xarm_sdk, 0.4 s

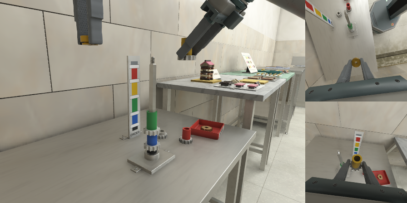R 576 56 333, 69 -14 -71, -20 -98 0, 48. L 680 324 354, 0 0 -100, -97 23 0, 33. Base. Camera 385 588 318, 49 -84 -23, -86 -50 1
right.set_servo_cartesian([576.4, 56.4, 332.6, -180.0, -44.6, -11.5])
right.set_gripper_position(316)
left.set_servo_cartesian([680.4, 323.9, 353.8, 179.9, 0.2, -103.1])
left.set_gripper_position(218)
base.move(0.0, 0.0, 0.0)

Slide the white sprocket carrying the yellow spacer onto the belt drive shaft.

right.set_servo_cartesian([636.9, 118.5, 354.8, -179.8, -44.9, -11.5])
right.set_gripper_position(249)
left.set_servo_cartesian([680.7, 324.3, 353.7, 179.9, 0.2, -103.1])
left.set_gripper_position(6)
